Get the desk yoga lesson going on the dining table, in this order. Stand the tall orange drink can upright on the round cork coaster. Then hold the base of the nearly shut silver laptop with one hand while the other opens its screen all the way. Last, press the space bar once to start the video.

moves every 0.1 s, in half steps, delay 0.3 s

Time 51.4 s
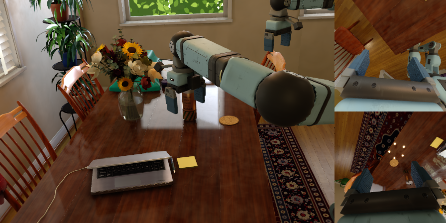C526 R604607601500600500421500439094e692573646 L507614490500600500579500561094e549571399

hold
R500502500 L500502500
R500510500e500510500 L500510500e500510500
R500520500e500520500 L500518500e500520500
R500528500e500528500 L500528500e500528500
R500534500e500534500 L500536500e500534500
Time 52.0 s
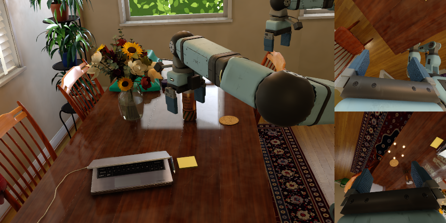C526 R604608601500600500421500439094e692574646 L507614490500600500579500561094e549572399

R500542500e500540500 L500542500e500540500
R500550500e500546502 L500548500e498544500
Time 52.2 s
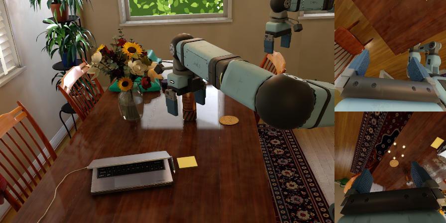C526 R604611601500600500421500439094e692577646 L507617490500600500579500561094e549575399

R500546500e500542502 L500546500e498542500
R498538500e500536500 L500540500e500536500
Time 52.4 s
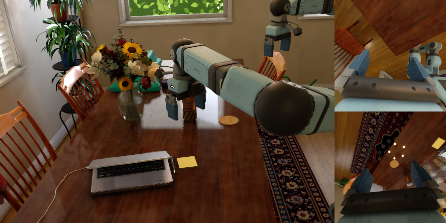C526 R604615601500600500421500439094e692582646 L507622490500600500579500561094e549579399

R500536500e500536500 L500538500e500536500
R500536500e500536500 L500536500e500536500
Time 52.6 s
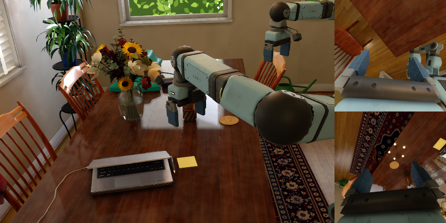C526 R604621601500600500421500439094e692587646 L507627490500600500579500561094e549584399

R500534500e500536500 L500534500e500536500
R500534500e500536500 L500534500e500536500
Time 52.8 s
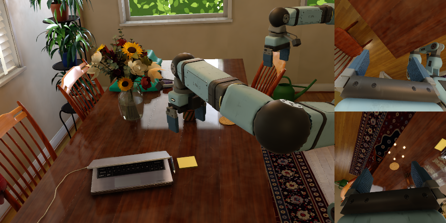C526 R604625601500600500421500439094e692591646 L507632490500600500579500561094e549588399

R500534500e500536500 L500534500e500536500
R500536500e500536500 L500536500e500536500
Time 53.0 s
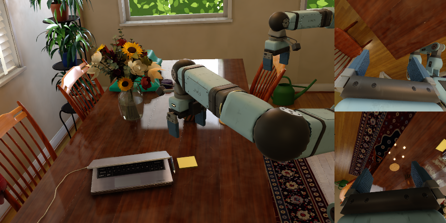C526 R604629601500600500421500439094e692595646 L507636490500600500579500561094e549592399

R500536500e500536500 L500536500e500536500
R500536500e500536500 L500536500e500536500
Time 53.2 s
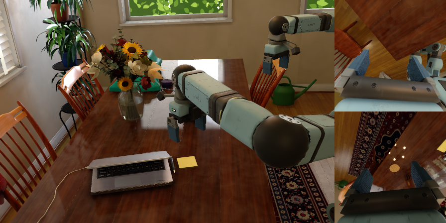C526 R604633601500600500421500439094e692599646 L507639490500600500579500561094e549596399

R500536500e500536500 L500536500e500536500
R500536500e500536500 L500536500e500536500
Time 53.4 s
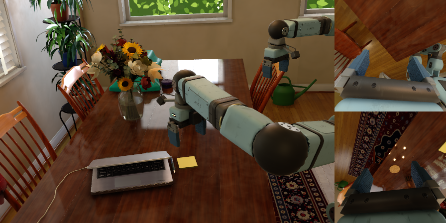C526 R604637601500600500421500439094e692603646 L507644490500600500579500561094e549600399

R500536500e500536500 L500536500e500536500
R500536500e500536500 L500536500e500536500
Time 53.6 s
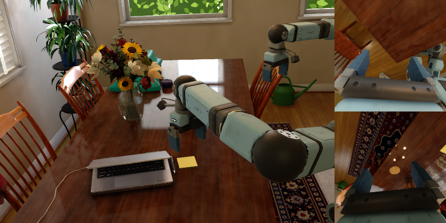C526 R604641601500600500421500439094e692607646 L507648490500600500579500561094e549604399

R500534500e500536500 L500534500e500536500
R500536500e500536500 L500536500e500536500
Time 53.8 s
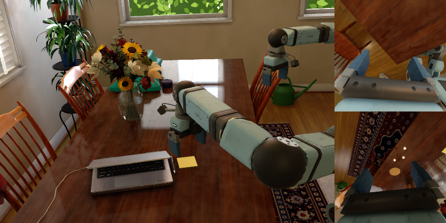C526 R604645601500600500421500439094e692611646 L507652490500600500579500561094e549608399

R500536500e500536500 L500536500e500536500
R500536500e500536500 L500536500e500536500
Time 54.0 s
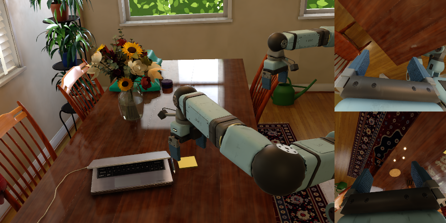C526 R604649601500600500421500439094e692615646 L507656490500600500579500561094e549612399

R500534500e500534500 L500536500e500534500
R500534500e500534500 L500534500e500534500
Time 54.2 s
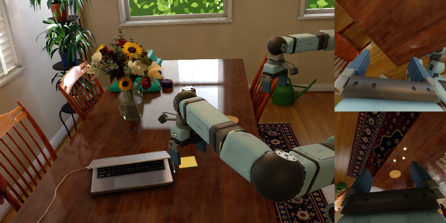C526 R604653601500600500421500439094e692620646 L507660490500600500579500561094e549616399

R500534500e500534500 L500534500e500534500
R500534500e500534500 L500534500e500534500
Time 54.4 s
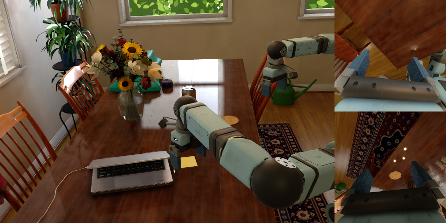C526 R604657601500600500421500439094e692623646 L507664490500600500579500561094e549620399

R500534500e500534498 L500532500e500534500
R500532500e500534498 L500532500e502536500
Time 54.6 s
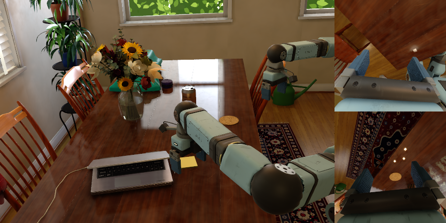C526 R604661601500600500421500439094e692627646 L507668490500600500579500561094e549624399

R500528500e500534498 L500528500e502536502
R500520500e500526498 L500520500e500528500
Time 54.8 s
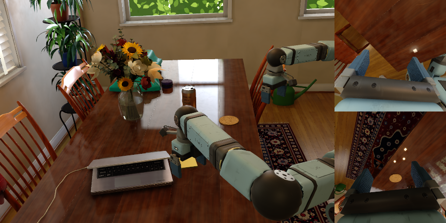C526 R604665601500600500421500439094e692631646 L507672490500600500579500561094e549628399

R500510500 L500510500
R500504500 L500504500
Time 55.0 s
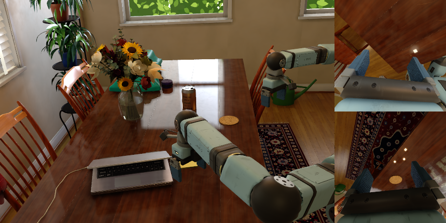C526 R604669601500600500421500439094e692635646 L507675490500600500579500561094e549632399

hold
hold
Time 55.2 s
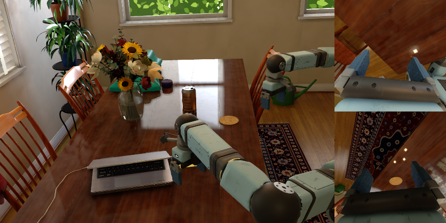C526 R604670601500600500421500439094e692636646 L507677490500600500579500561094e549634399

hold
hold
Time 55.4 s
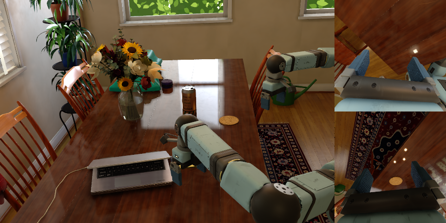C526 R604670601500600500421500439094e692637646 L507677490500600500579500561094e549634399

R489500509503498504500
R475498521509494511500
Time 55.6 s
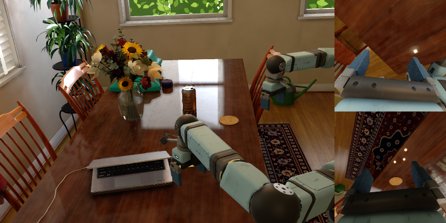C526 R604671601500600500421500439094e692637646 L507677490500600500579500561094e549634399

R455496539516490520500
R437496555521488527500
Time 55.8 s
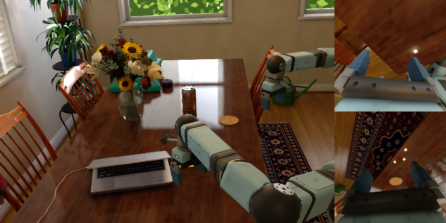C526 R603671602499600501421499438094e692637646 L507677490500600500579500561094e549634399

R428494564524486531500
R423492565526484535500
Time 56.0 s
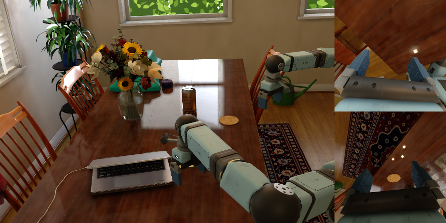C526 R598670606491599506424497435094e691636646 L507677490500600500579500561094e549634399

R421492567528484536500
R421496569528486536500
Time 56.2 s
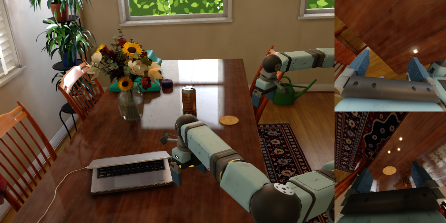C526 R590670613479597514428495431094e691637645 L507677490500600500579500561094e549634399

R421502567528484536500e494516501
R421506565528484536500e496522503
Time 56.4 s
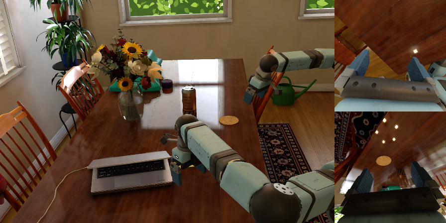C526 R581668620465591522433492426094e690638645 L507677490500600500579500561094e549634399

R421508565528484536500e491532505
R421510565528484536500e489536505
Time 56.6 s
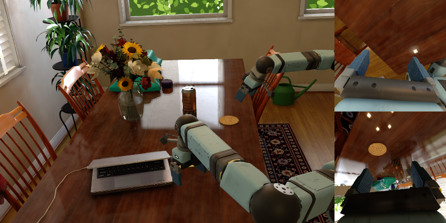C526 R572669628452583529439492421094e689640646 L507677490500600500579500561094e549634399

R424510563526484535500e484538502
R426510559524484533500
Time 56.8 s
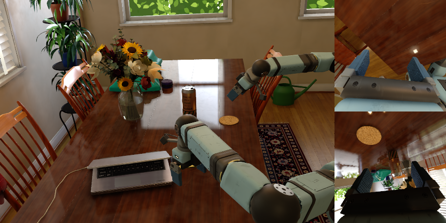C526 R563669635440573533445492417094e687643646 L507677490500600500579500561094e549634399

R429510554521488529500
R432510548519490525500
